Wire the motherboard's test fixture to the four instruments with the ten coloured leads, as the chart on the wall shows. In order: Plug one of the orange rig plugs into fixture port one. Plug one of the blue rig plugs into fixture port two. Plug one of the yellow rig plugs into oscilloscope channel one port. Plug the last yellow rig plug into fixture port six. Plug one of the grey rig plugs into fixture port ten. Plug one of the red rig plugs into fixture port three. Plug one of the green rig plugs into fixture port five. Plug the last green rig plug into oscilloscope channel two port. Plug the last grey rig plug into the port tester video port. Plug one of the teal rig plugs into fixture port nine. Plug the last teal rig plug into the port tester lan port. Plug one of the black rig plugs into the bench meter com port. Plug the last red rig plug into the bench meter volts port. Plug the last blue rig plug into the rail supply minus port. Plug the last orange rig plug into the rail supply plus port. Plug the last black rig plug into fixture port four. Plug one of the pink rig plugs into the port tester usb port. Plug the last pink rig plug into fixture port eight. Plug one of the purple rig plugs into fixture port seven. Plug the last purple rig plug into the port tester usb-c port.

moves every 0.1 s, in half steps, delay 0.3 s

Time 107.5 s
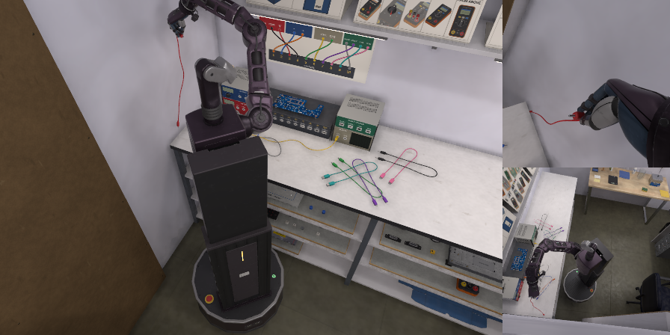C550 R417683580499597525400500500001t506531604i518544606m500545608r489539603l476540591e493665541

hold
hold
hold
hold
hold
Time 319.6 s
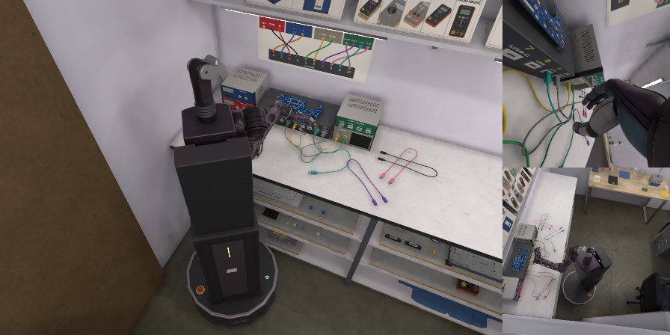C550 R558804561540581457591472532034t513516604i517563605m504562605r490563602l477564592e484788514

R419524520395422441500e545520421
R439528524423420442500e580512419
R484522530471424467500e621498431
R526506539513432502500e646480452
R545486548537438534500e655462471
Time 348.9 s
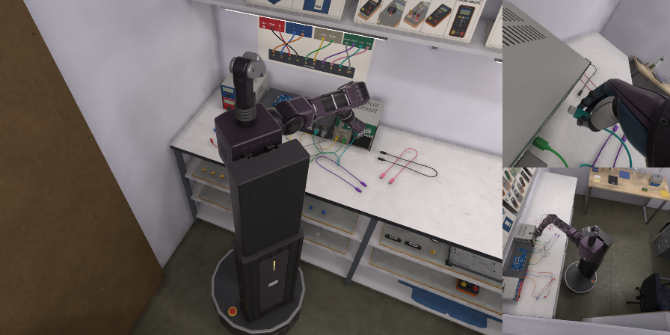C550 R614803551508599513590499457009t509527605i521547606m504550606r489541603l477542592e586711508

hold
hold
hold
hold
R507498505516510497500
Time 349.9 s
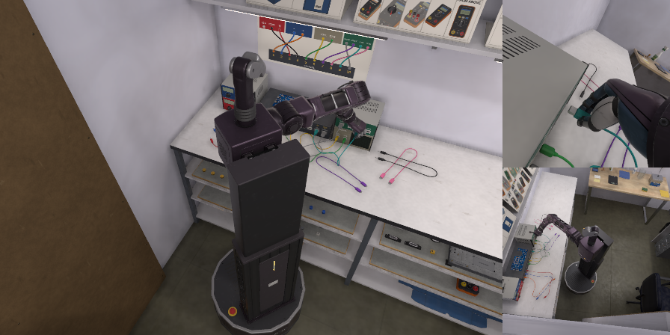C550 R616802552511596524587502451010t509527605i517548607m503549606r489541603l477542592e586710508

R501498506
R503498505
hold
Rt507528489i500483493
Rt508531487i500482492m500491496r501496498
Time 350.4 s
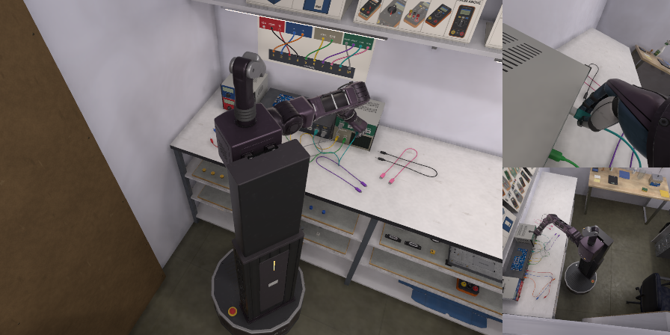C550 R618802554512596526587503450010t508527605i517548607m503549606r489541602l477542592e586711508

hold
hold
R498498505t509535484i500480491m501490496
R501498511t509538480i501478489m502489495r501495498
R503496514t510539480i500477489
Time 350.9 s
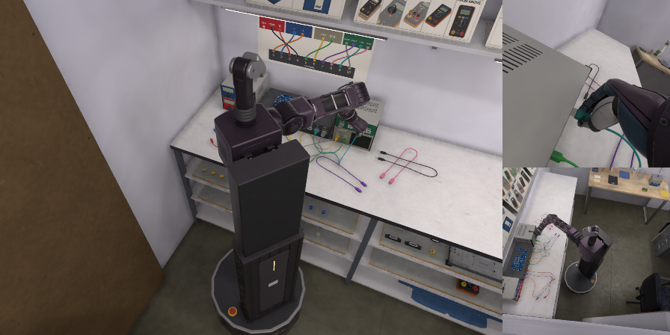C550 R618802555511596527587503450009t507526605i516547606m502549605r489541603l477542592e586711508

R502496519
R502496519t510539480
R503496521
R503496521
R503498521
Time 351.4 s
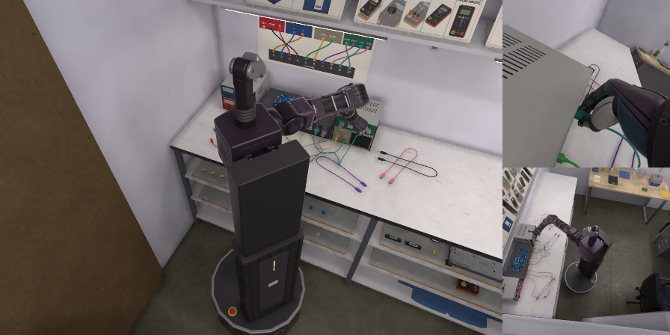C550 R619802556511596526587503450009t507527605i517547606m505549606r489541603l477542592e586713508

R502498517
R500496513502500499500
hold
hold
R498496505t511538481
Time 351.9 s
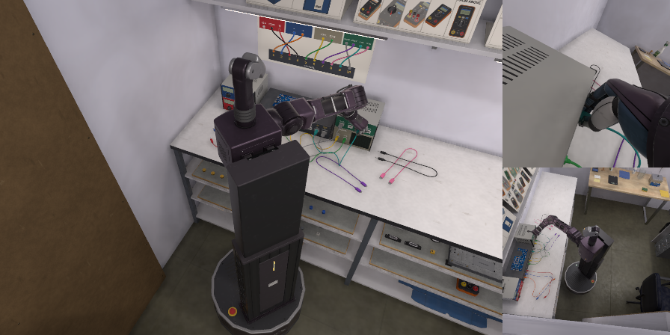C550 R619802557512596526587503450009t506527605i517548606m505549606r489542603l477543592e585715509

R496498497t509528489i499486494m499495497r500501499l499505501
R495498494t506505498i500504499m499507499r500511500l498516501
R495496494t505487500i500515499m499514500r499522499l500522500
R496494491t506483500i501517499m500512500r500520499l501519499
R495490489t504483500i501515499m500511500r501513499
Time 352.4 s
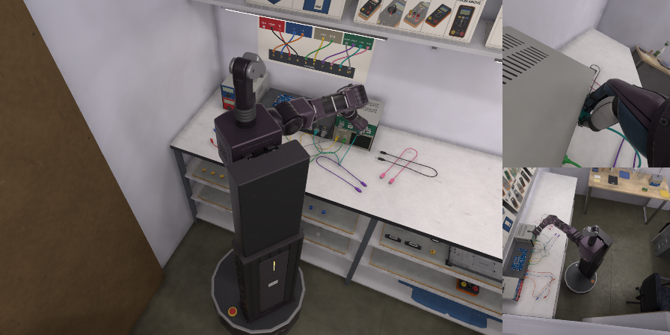C550 R619802557512596526587503450009t507527605i517548606m504549606r489542603l477543592e586714509

R492482488t501493500i500506500m500505500r501506500l501505499
R492472488498498501500t500499500i500501500
R483466484496492500500
R470462479492486502500
R447458481497490508500
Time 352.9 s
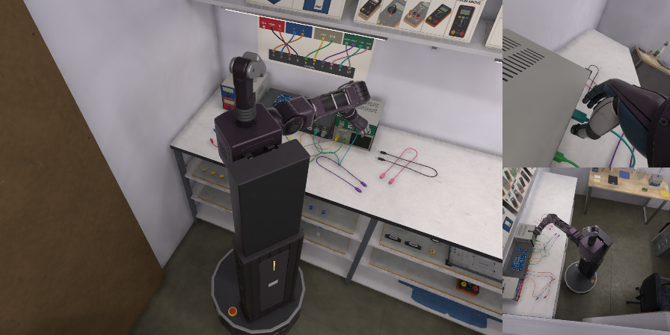C550 R618799555512596526587503450042t513511605i518566605m504566605r489566602l477567592e586710508

R422454491508500516500
R398456505523526529500
R384460517534550539500
R375466527538566546500
R376472529533572546500
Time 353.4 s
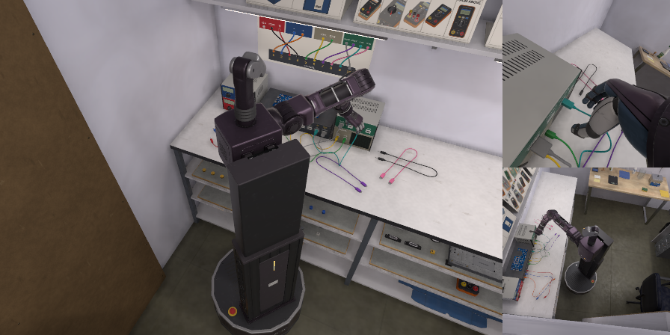C550 R608791552506596526589507455041t513512605i518566605m504566606r489566602l477568592e587697507

R377476531529576546500
R378478528522580545500
R381482525516580546500
R381482525511582546500
R384484523507580546500
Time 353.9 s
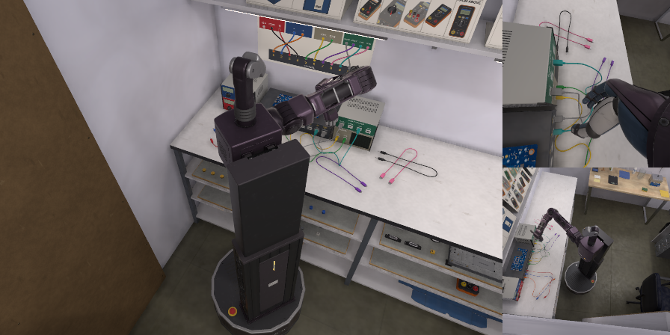C550 R577782559496583555541552425041t513512605i518566605m504566606r489566602l477568592e587692505

R386484522499580545500
R390484520493580546500
R392484519490580547500
R393486518485580547500
R396486515480578545500
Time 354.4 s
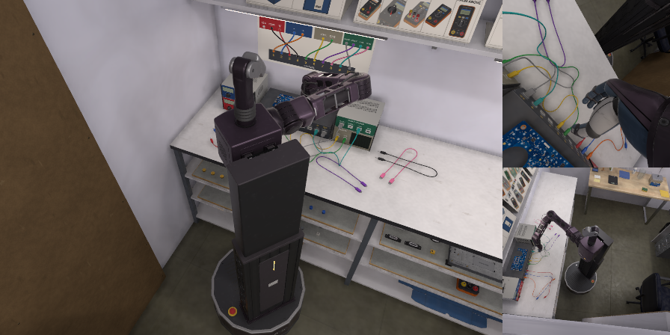C550 R550778565507580559466558426041t513512605i518566605m504566606r489566602l477568592e587701508

R393486514471578541500e474552528
R391486513465576537500e467554534
R388486512459574535500
R389488509456572533500
R393486505452572530500
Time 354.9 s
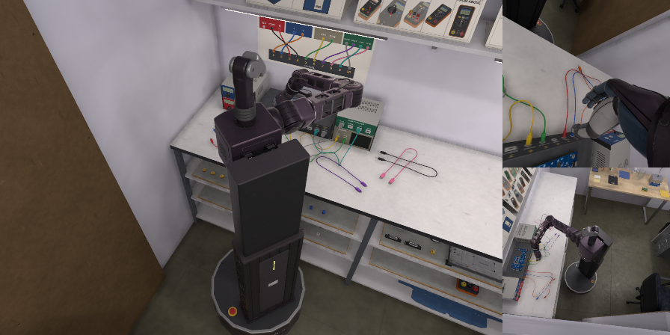C550 R525775569509592538411525463041t513512605i518566605m504566606r489566602l477568592e583714513

R401488502451570528500
R418490500455562526500
R435494498464548522500
R449496496476530514500
R462496494487512506500
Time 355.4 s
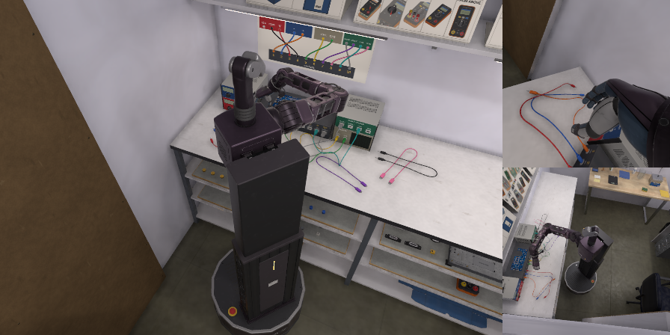C550 R499772570495600498402496519041t513512605i518566605m504566606r489566602l477568592e572727522

R475496494
R489498496
hold
hold
hold
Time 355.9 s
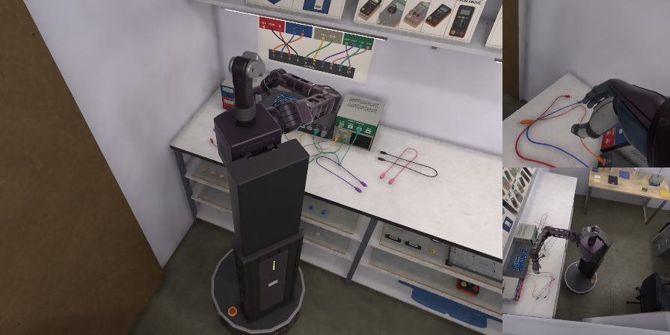C550 R489771569485598484407492537041t513512605i518566605m504566606r489566602l477568592e567731525

hold
R499500498
hold
R501500497
hold
R498500496
hold
B499498498
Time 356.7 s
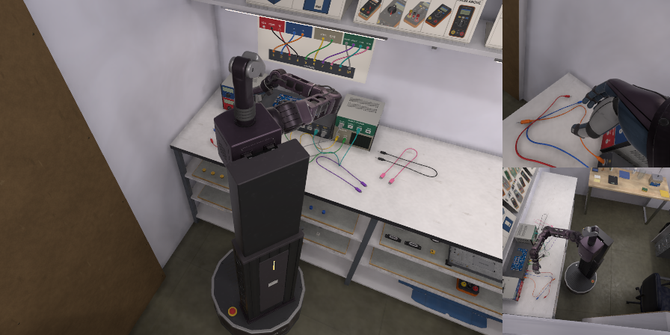C550 R489771569485598485407492537041t513512605i518566605m504566606r489566602l477568592e567731525

B495493492
B489485483
B483476474
B477468465
B472462457
B468457451
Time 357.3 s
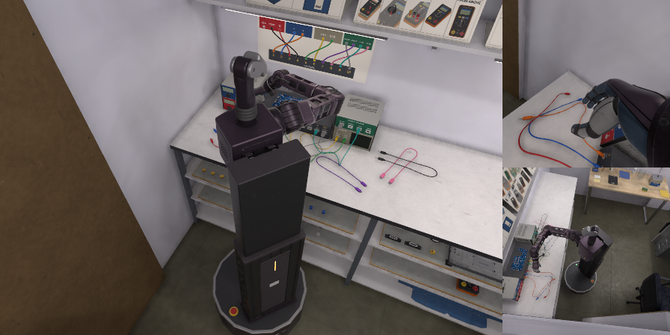C550 R492772569485598485408492538041t513512605i518566605m504566606r489566602l477568592e573731523

B465452446
B461448442
B459445438
B458444437
R497498497500500500500 B458444436
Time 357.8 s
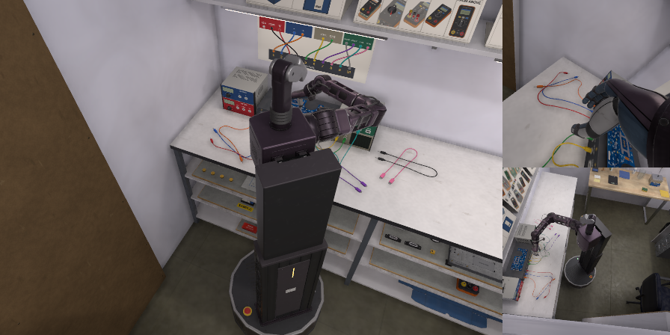C550 R542772560483598487416492553041t513512605i518566605m504566606r489566602l477568592e610731502

R497498497 B459447439
B461448441
B464451445
B467456451
B472462458
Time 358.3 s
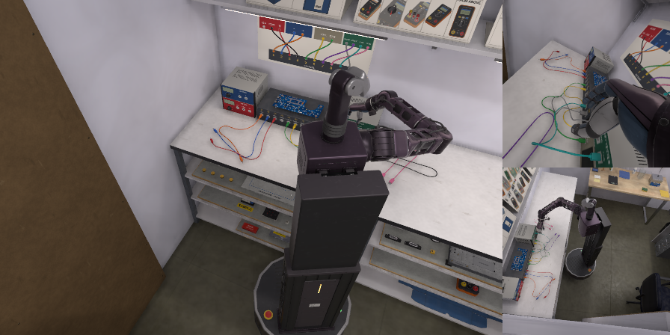C550 R604772535480598492430492571041t513512605i518566605m504566606r489566602l477568592e657731463

B477468464
B483476473
B488483482
B494492491
hold
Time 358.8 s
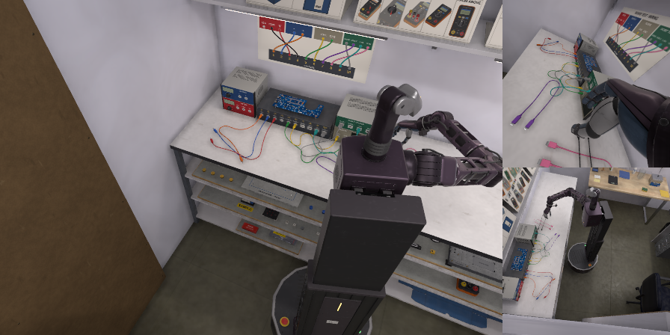C550 R646771507479598496444491582041t513512605i518566605m504566606r489566602l477568592e685731428

hold
hold
hold
hold
hold
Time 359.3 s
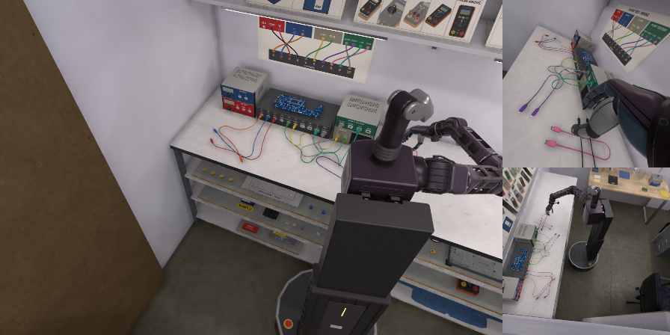C550 R653771501479598496446492584041t513512605i518566605m504566606r489566602l477568592e690731420

hold
hold
R497500501
R498508499e501508498
R498520499e501522498
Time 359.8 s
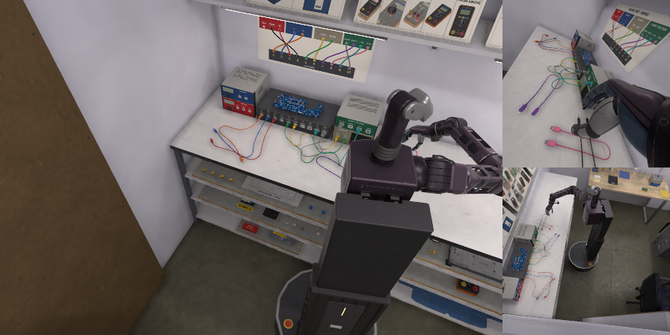C550 R653772501479598496446492584041t513512605i518566605m504566606r489566602l477568592e690731420

R498534499e501536498
R498546499e501544498
R498558499e498552499
R498556499e498552499
R497548501e500548500
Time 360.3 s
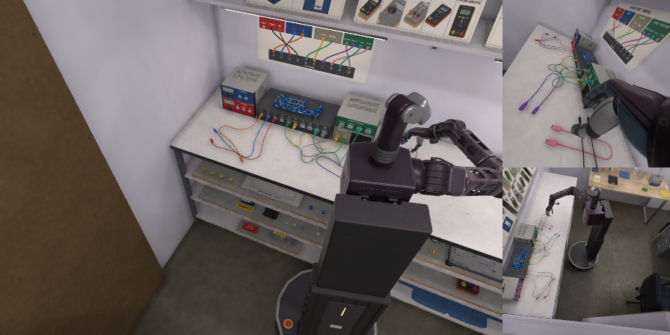C550 R653774501479598496446492584041t513512605i518566605m504566606r489566602l477568592e690735420

R497548501e500548500
R498548499e501548498
R498546499e501548498
R496548498e501548498
R496548500e500548500
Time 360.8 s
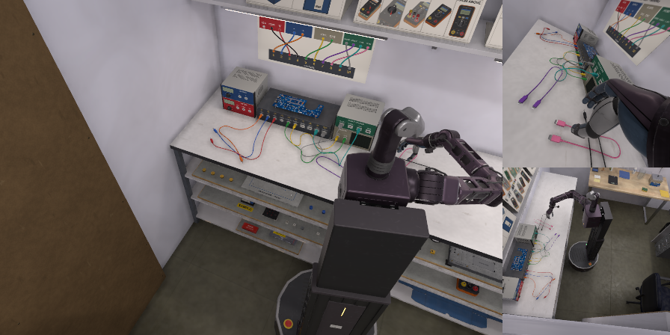C550 R653789501479598496446492584041t513512605i518566605m504566606r489566602l477568592e690747420

R498546499e500548500
R498548499e500548500
R498546499e501548498
R498542499e500546500
R497530501e503540499
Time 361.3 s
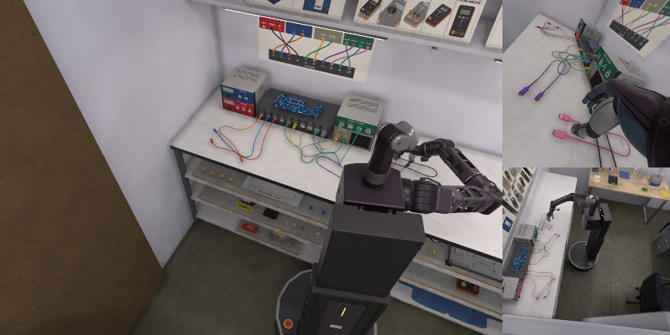C550 R653801501479598496446492584041t513512605i518566605m504566606r489566602l477568592e690759420

R497516501e503522499
R498504499e501508498
hold
hold
hold
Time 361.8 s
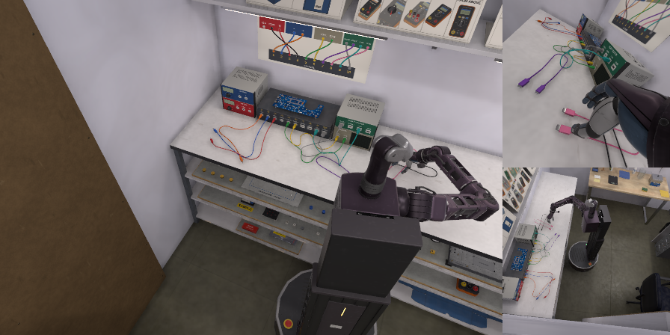C550 R653810501479598496446492584041t513512605i518566605m504566606r489566602l477568592e690769420

hold
E508500
E530500
E561500
E594500
E623500
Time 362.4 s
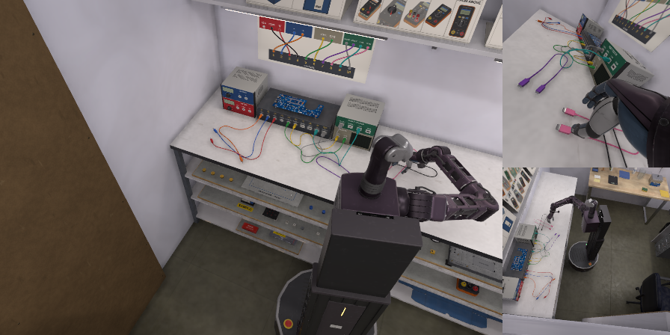C550 R653809501479598496446492584041t513512605i518566605m504566606r489566602l477568592e690769420

R497500500 E643500
E652500
E648500
E634500
E609500
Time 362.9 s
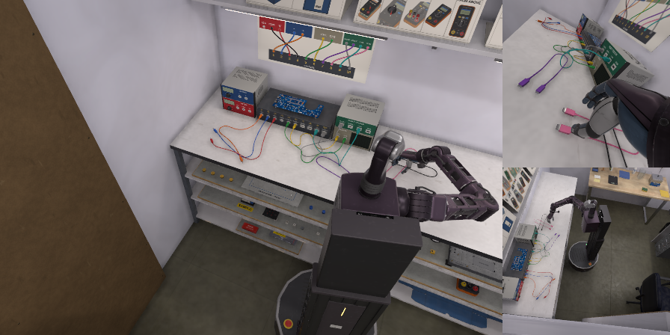C550 R653810501479598496446492584041t513512605i518566605m504566606r489566602l477568592e690769420

E575500
hold
hold
hold
hold
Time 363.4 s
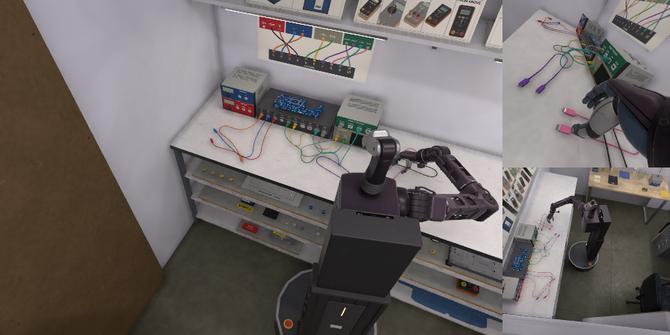C550 R653810501479598496446492584041t513512605i518566605m504566606r489566602l477568592e690769420

hold
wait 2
Re504490501
Re510472502
Re514458504
Re513454506
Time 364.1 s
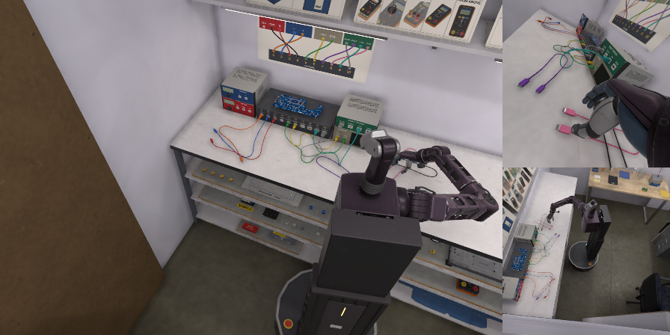C550 R653810501479598496446492584041t513512605i518566605m504566606r489566602l477568592e690769420

Re511456506
Re509456506
Re507458505
Re505462509
Re502468511
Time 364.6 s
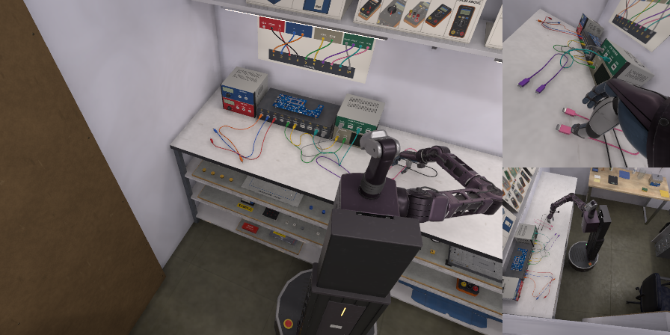C550 R653810501479598496446492584041t513512605i518566605m504566606r489566602l477568592e693761421

Re503464509
Re500466512
Re500464512
Re500464510
Re500462512
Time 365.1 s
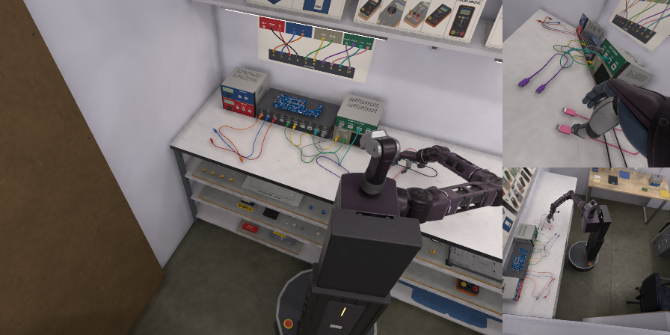C550 R653810501479598496446492584041t513512605i518566605m504566606r489566602l477568592e694751423

hold
hold
hold
hold
hold
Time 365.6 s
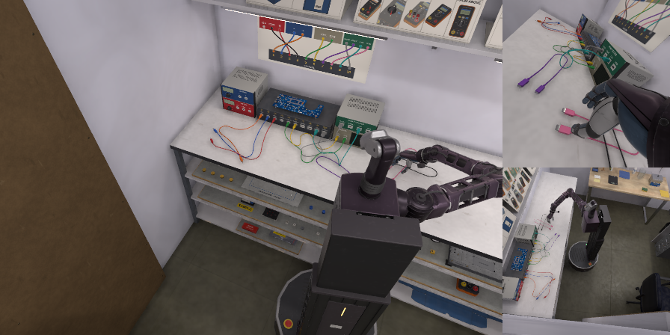C550 R653810501479598496447492584041t513512605i518566605m504566606r489566602l477568592e694743426

R498496514497504504500t500502500i500499500m500499500r500495500l500495500
R501492531494512509500t500511498i500495499m500497499
R505494547489524520500t500505500i500495500m500495500
R507498560487538528500t500512498i500494499m500496499
R508504578489554533500t500499500i500499500m500498500
R508508592493566529500t500510498i500495499m500497499
R506516600500572514500t500495501i500501501m500500501
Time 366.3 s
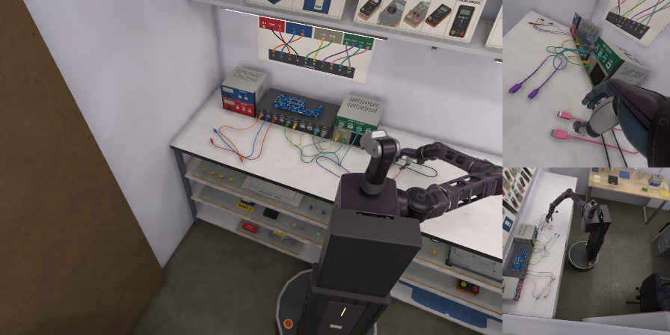C550 R653809506472596494454492588031t513519604i518562605m504563605r489562603l477563592e693744430

R503518598504572499500
R501514573504554488500
R505508545503536484500i500501500e448444563
R504506527502524486500e470484534
R505510519498520486500e480498521
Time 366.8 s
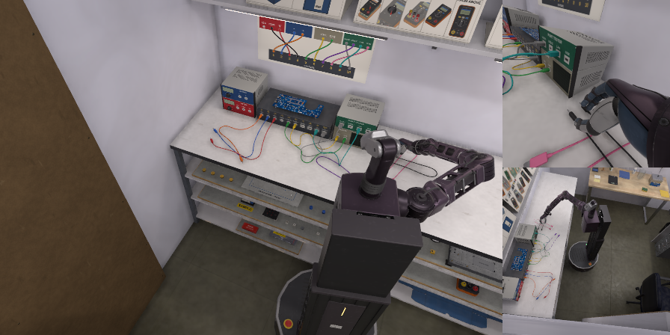C550 R654812528455589510506491599027t513521604i518560605m504561605r489561602l477563592e685740446

R501514518496520485500e480506523
R495510521496518485500e478506525
R495510521498518486500
R496518526497520481500
R497532532494526475500e448520548
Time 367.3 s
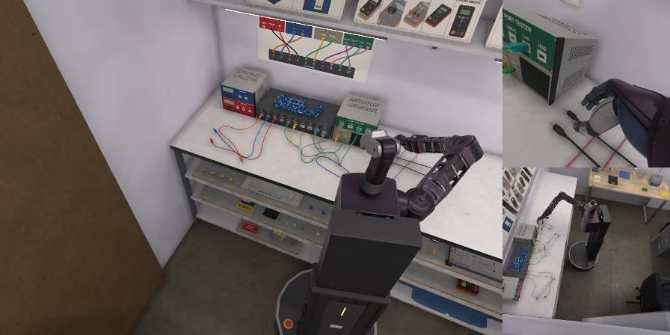C550 R656814537469593519527489596030t513518604i518561605m504561606r489561602l477563592e676734456

R497540530492524476500e453536543
R495540517e479544519
R499528506
hold
hold
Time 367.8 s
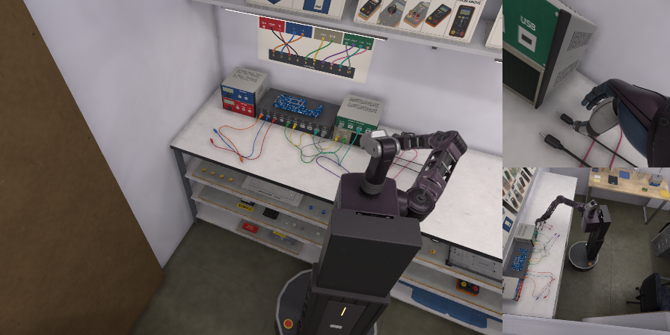C550 R657821544488597519543488590030t513518604i518561605m504561606r489561602l477563592e667738465

R496498499
hold
hold
R498500500t500501500i500498500m500498500r500498500l500499500
R492508501500502500500t500505500i500495500m500494500r500494500l500495500
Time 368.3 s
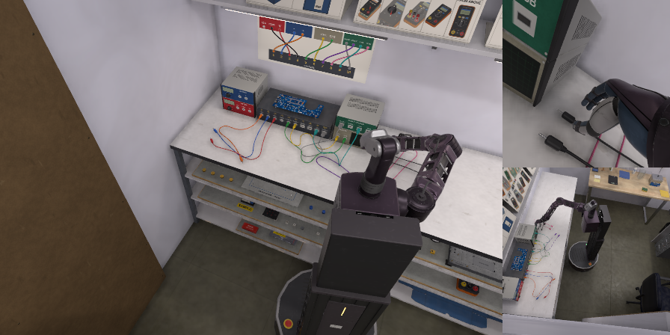C550 R657824545490598518544488589030t513518604i518561605m504561606r489561602l477563592e666742466

R485518504500506500500i500495500e493524503
R483528505500506500500t500505500i500494500m500494499r500494500l500495500e493540503
R487532506500506500500t500504500i500494500m500494499r500494500l500495500e494546501
R491528503t499504500i500494500m500494500r500494500l500495500e496540499
R494522501t499504500i500494500m500495500r500494500l500495500e499532496
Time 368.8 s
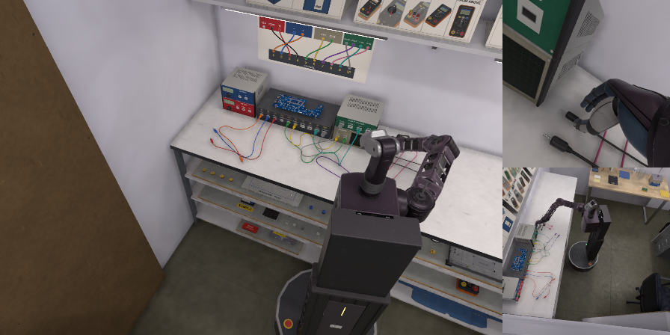C550 R655827546490598518546488588021t513522604i518556605m504556606r489556603l477559592e665744467

R496514499t500504500i500494500m500495500r500494500l500495500
R498508500t500505500i500494500m500495500r500494500l500495500
Rt501505498i500496498m500499499r500495499l500493500
Rt502515495i499492497m500497498
R498506498t503526489i499485493m500492496r500496500l500494500
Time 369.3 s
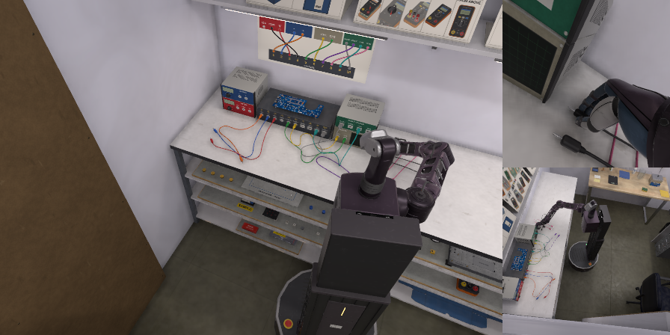C550 R654832547490598518548488587010t512526605i518549606m504548606r489547603l477551592e664753466

Rt503527489i499484494m500491497l500495500
Rl500497500
hold
Rm501492496r501498499
Rt503527488i497484493r501497499l500499500
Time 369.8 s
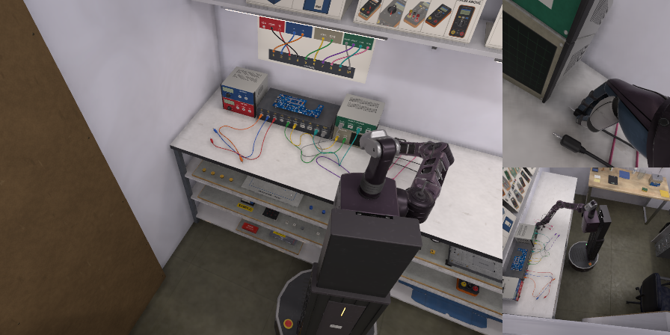C550 R654833547490598519547488587007t513528604i519547606m503547606r489542603l477542592e664753466

hold
Rr501496498
hold
R499496496e509502491
R502478490498502502500e520494487
R509454483495506505500e531474481
R512430478495508507500t501521492i495489495m500493497r500497499
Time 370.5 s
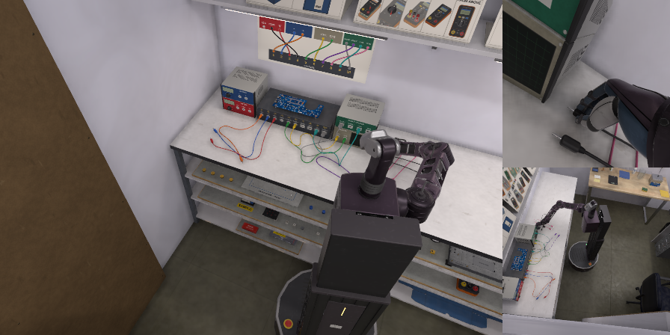C550 R654833547491598519548488587006t513528605i522546606m504547606r490542603l477541592e664753466

R515412470494512509500
R514398464494514511500t502523491i496487495
R511390457496516514500t502526490i499485494m500492497r501496498e546428453
R505388454499516516500t503528488i499483493m500492496e543430448
R500388451503518517500e542438442
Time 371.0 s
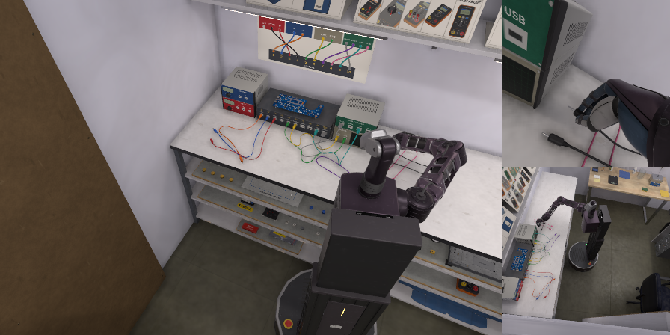C550 R657818542486598516554494584007t513528605i517547606m504547606r489541602l477541592e672746461

R493388452506516515500m501491496l500499500e538450441
R487388451508516513500e534456441
R481388452510514514500e527460444
R475388455514510516500e523462445
R472388461514506516500
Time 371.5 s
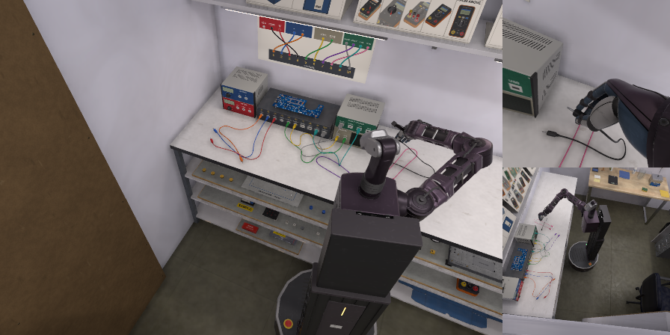C550 R657791531477595521565499576006t513527605i522546606m503547606r490541603l477541592e682730448

R467388464514504516500
R463390468514500516500
R458390471514496516500
R458390473514492516500t502526490i495487495r501496498e503472470
R455392475514490514500t502523491i495488495m500492496r500497498e500468472
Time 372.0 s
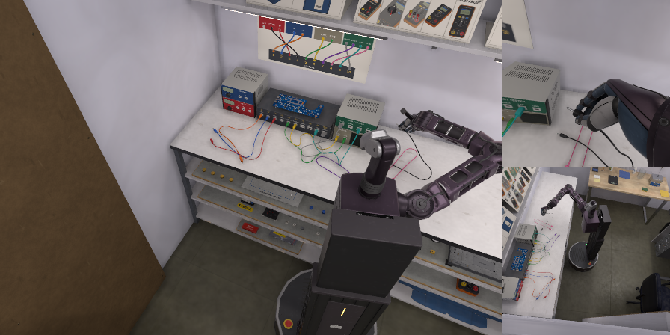C550 R651764522467588534570500571006t513527605i522545606m504547606r490541603l477540592e687722436

R455392477514490516500t502522492m500493497
R452392480514488516500
R454392483514486516500m500493497
R454392483512486516500
R456392481512486516500t502524491i497487495e489470490
